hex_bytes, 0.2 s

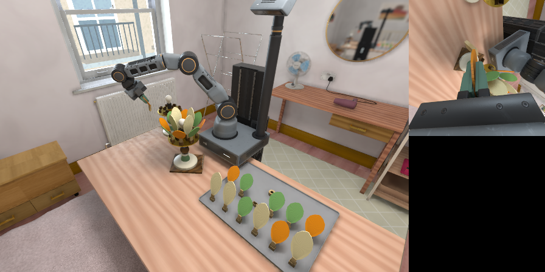R -331 427 1035, 45 86 24, 68 -50 53, 2. Base. Camera 1573, -1 54 84, 100 1 0

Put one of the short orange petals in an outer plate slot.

95682086D83C70E973F7D800800800
